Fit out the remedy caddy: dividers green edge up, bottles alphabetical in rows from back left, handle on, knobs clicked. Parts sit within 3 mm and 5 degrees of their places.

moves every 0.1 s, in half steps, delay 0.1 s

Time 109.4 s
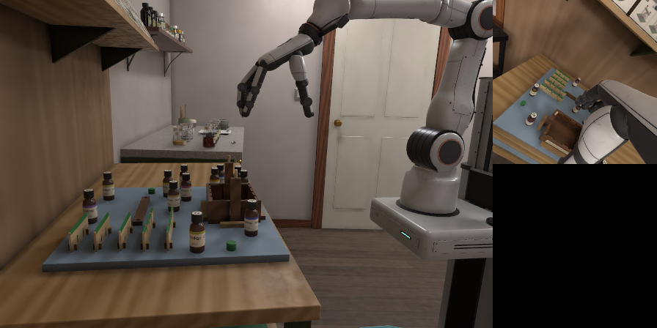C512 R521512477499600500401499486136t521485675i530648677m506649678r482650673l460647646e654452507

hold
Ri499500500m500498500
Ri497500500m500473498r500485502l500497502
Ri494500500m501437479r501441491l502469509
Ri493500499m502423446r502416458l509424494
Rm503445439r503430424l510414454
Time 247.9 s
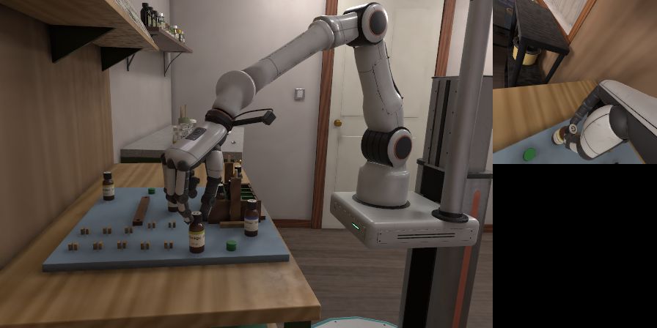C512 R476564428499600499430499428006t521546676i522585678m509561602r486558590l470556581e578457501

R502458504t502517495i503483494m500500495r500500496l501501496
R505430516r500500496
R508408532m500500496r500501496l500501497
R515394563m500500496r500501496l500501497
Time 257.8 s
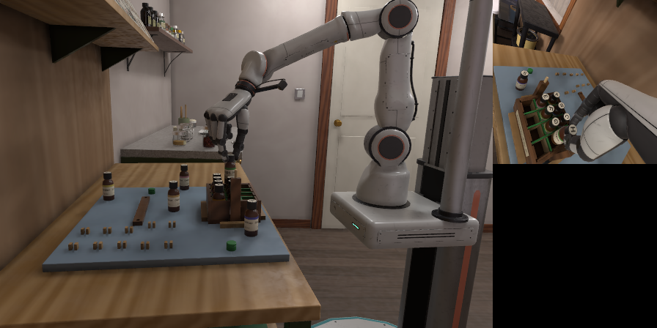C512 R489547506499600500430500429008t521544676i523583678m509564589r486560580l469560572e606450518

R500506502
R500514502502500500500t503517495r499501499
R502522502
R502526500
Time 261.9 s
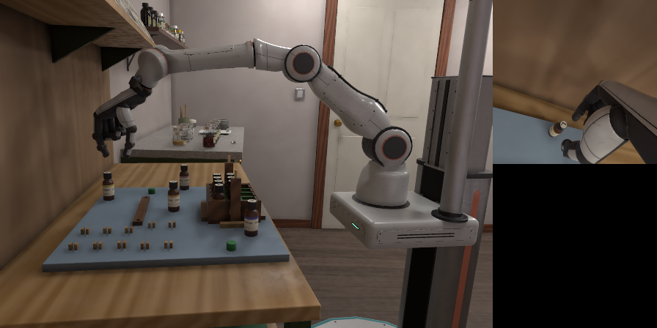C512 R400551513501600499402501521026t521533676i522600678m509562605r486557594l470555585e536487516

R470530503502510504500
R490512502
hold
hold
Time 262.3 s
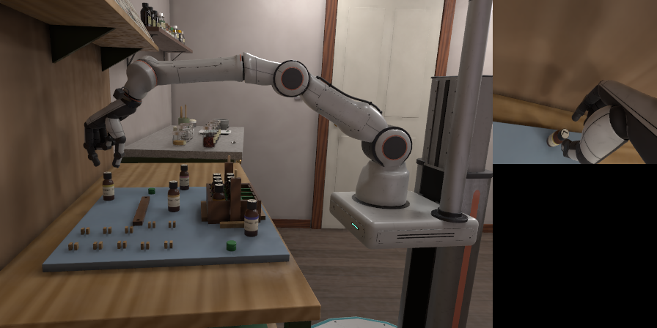C512 R395555513500600500403500525026t521533676i522600678m509562605r486557594l470555585e533492515

R502498500500500502500
hold
hold
R502514500t500504500i499495500
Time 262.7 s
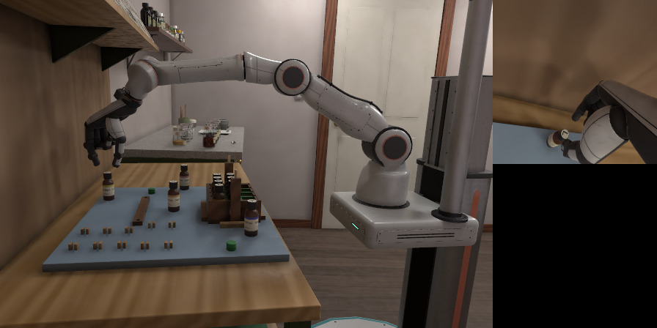C512 R395555513499600500403499525026t521533676i522600678m509562605r486557594l470555585e533492515

R502528498
R502536498i500495500
R502530500t500503501i500494500
R502522502i500494500
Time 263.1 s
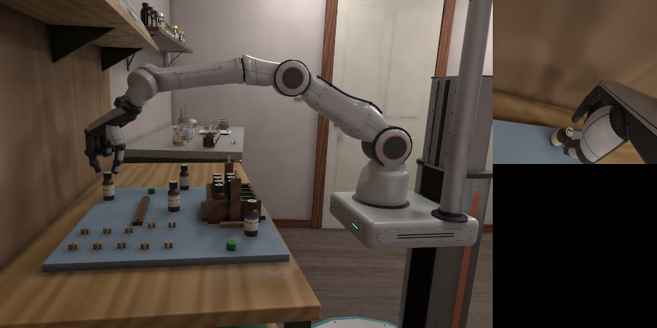C512 R395562513499600500403499525019t521537676i521595678m509562605r486557594l470555585e533492515

R502512502t500504500i500494500
Rt500506500i501494500
R502498500t500506500i501494500
Rt500505500i501494500
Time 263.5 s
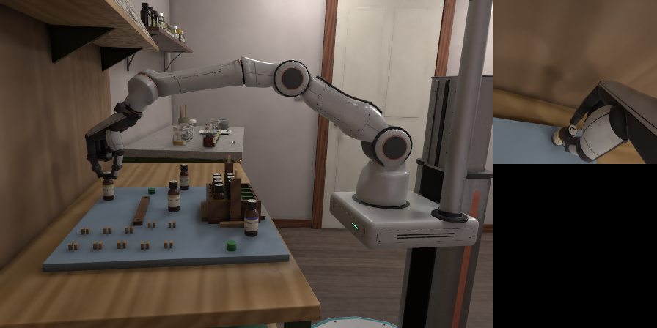C512 R395564513499600500403499525010t521543677i522587679m509562605r486557594l470555585e533492515

Rt500501500
Rt501507498i501493498m500500499r500500499l500500499
Rt501514496i501488496m500500495r500500496l501500496
R502496500t502520494i502483494
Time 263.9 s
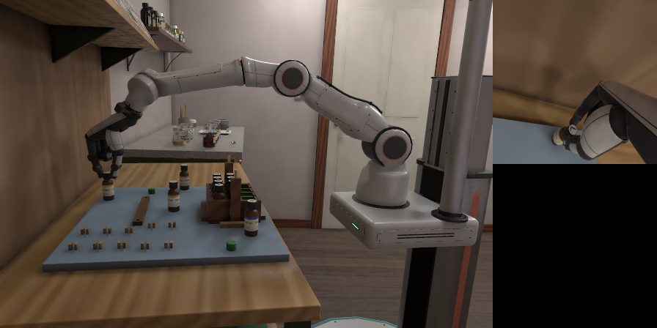C512 R395564513499600500403499525008t521544677i523585678m509562604r486557593l470555583e533492515

R502492500m500500495r500500496l501501496
R502478500t502519495i503482494m500500496r500500496l501501496
R506458500m500500496r500500496
R516428497m500500496r500501496l500501497
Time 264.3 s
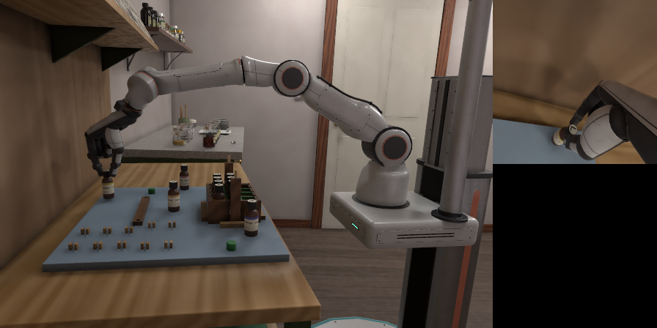C512 R395560513499600500403499525007t521545677i522584678m509562598r486557587l470556578e533491515

R532404492500502500500m500500496r500501496l500501497
R559396483500504500500m500500496r500501496l500501497
R581400476500506498500m500500496r499501496l500501497
R598414471500506498500m500500496
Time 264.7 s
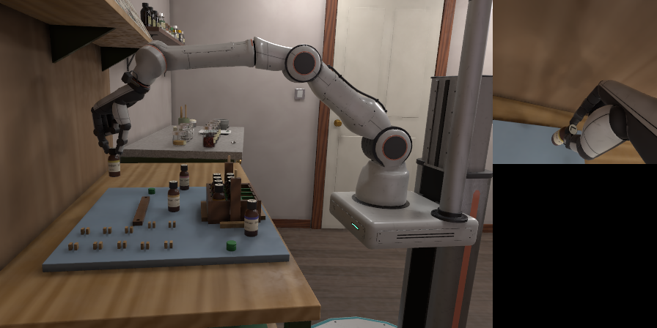C512 R406540510498600500404498528007t521545677i522584678m509563593r486558582l470558574e545477513

R606430467500506498500m500501496r499502498l500501498
R616452466500508498500
R622474462500508496500
R626494462500508496500r500502499
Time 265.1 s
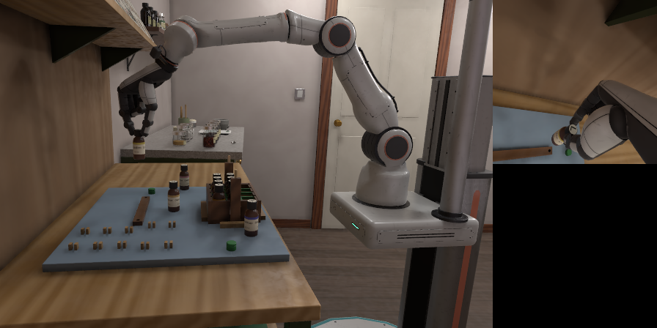C512 R430529502497600499406498533008t521545677i522584678m509564589r486559580l469559573e567460512

R626500462500508496500
R624500462500508496500
R624500462500508496500
R626502462500508496500
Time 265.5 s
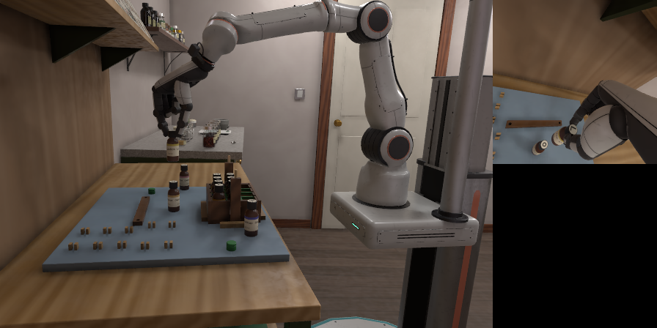C512 R456529493497600499408497539008t521545677i522584678m509564589r486561580l469559572e590452513

R626500462500508494500
R626500462500510494500
R624500462500510496500
R620508464500508496500
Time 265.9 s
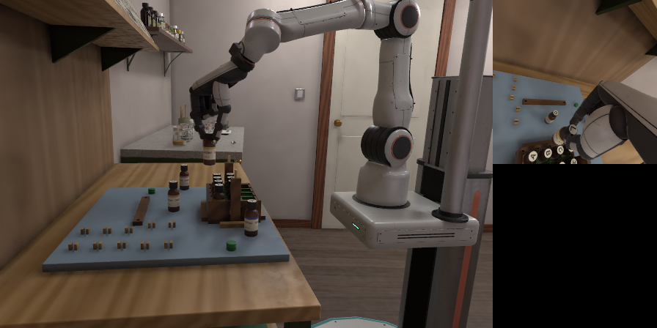C512 R483529485497600499411498545008t521545677i522584678m509564589r486561580l469559572e610450518

R610518467500506494500
R587542474500506494500
R559572481
R533582490
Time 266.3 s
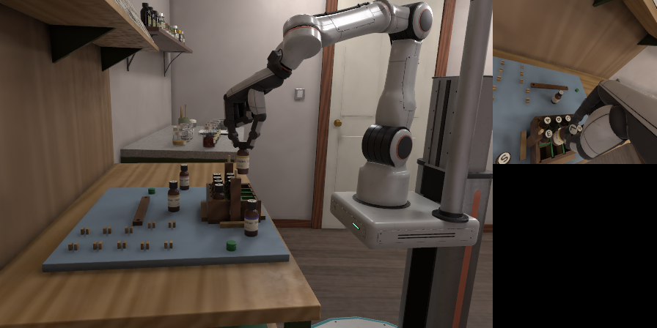C512 R502538479498600500413498549008t521545677i522584678m509564589r486561580l469559572e618451524

R512564497
R504536500
hold
hold
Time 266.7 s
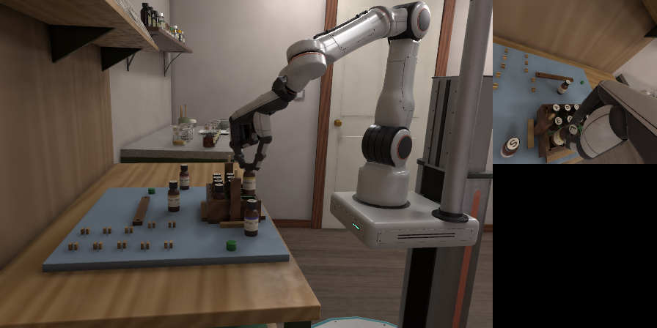C512 R503547478499600500413499549008t521545677i522584678m509564589r486561580l469559572e616451523

R500498502
hold
R500502502
R502508500500500502500
R502516500
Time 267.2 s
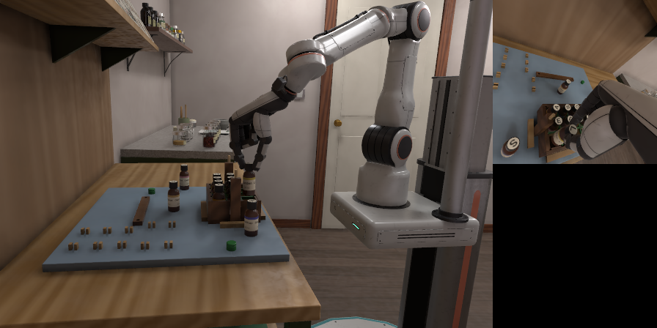C512 R503548478499600499413500549008t521545677i522584678m509564589r486561580l469559572e616451523

R502522500
R500530502
R500540502
R500542502
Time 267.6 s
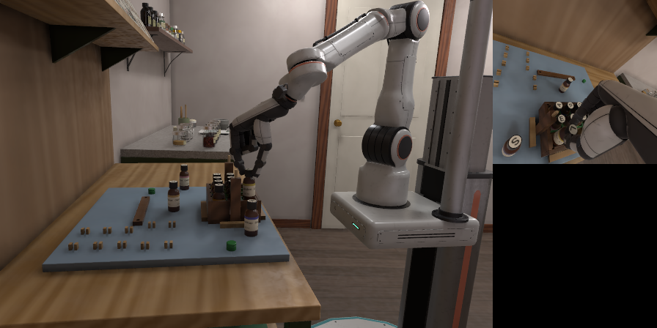C512 R504554478499600500413499549008t521545677i522584678m509564589r486561580l469559572e613450521

R500538502500500502500
R502528502
R502516502
hold
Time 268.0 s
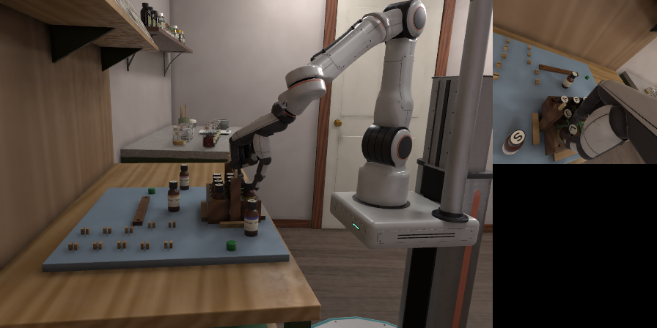C512 R503561478498600500413498549008t521545677i522584678m509564589r486561580l469559572e611450520

hold
hold
R500502500t502514496i502486496
Rt501505499i501495499
Rt500499500i500501500
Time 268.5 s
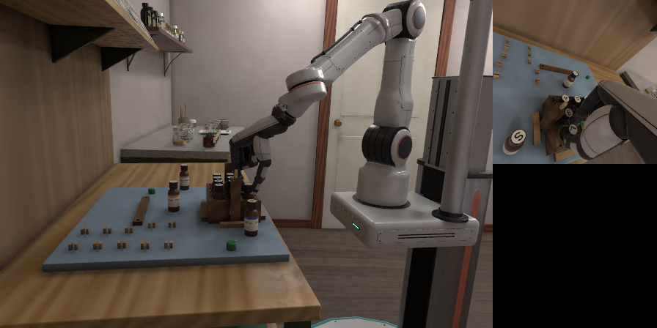C512 R503562478498600500413498549009t521545677i522585679m509564589r486561580l469559572e611450520

Ri500501500
R502498502t500498500i499502500
R502492502t500498500i499502500
R500478502t500495499i499507499m500499502r500499502l500499502
R500466502t501491499i500511499m500501505r500498506l501497504
